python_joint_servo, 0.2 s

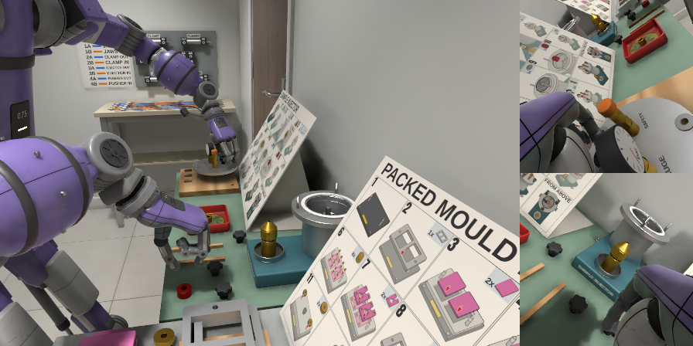R joints 44 56 -67 133 13 -67 59, 350 -122 69, 1 1 -100, 95 32 1, 12, tips 15 27 124, 15 66 125, 6 43 74, -10 40 66. L joints 44 86 -64 90 139 -35 -97, 364 417 56, 12 2 -99, -51 86 -4, 5, tips 16 -33 107, 19 -62 109, 6 -44 63, -13 -55 121. Torso joints 492. Base. Camera 474 -617 423, 0 93 -37, 100 0 0
right.servo_j([0.770, 0.969, -1.164, 2.320, 0.231, -1.161, 1.022])
right.gripper.move(0.012)
right.move_thumb(0.015, 0.027, 0.124)
right.move_index(0.015, 0.066, 0.125)
right.move_middle(0.006, 0.043, 0.074)
right.move_ring(-0.010, 0.040, 0.066)
left.servo_j([0.765, 1.500, -1.117, 1.577, 2.428, -0.613, -1.698])
left.gripper.move(0.005)
left.move_thumb(0.016, -0.033, 0.107)
left.move_index(0.019, -0.062, 0.109)
left.move_middle(0.006, -0.044, 0.063)
left.move_ring(-0.013, -0.055, 0.121)
torso.move(0.492)
base.move(0.000, 0.000, 0.000)

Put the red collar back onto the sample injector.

right.servo_j([0.726, 0.977, -1.181, 2.290, 0.184, -1.107, 1.024])
right.gripper.move(0.013)
right.move_middle(0.007, 0.043, 0.073)
left.servo_j([0.768, 1.502, -1.116, 1.579, 2.423, -0.618, -1.688])
left.gripper.move(0.000)
left.move_thumb(0.020, -0.056, 0.091)
left.move_index(0.023, -0.038, 0.091)
left.move_ring(-0.014, -0.063, 0.124)
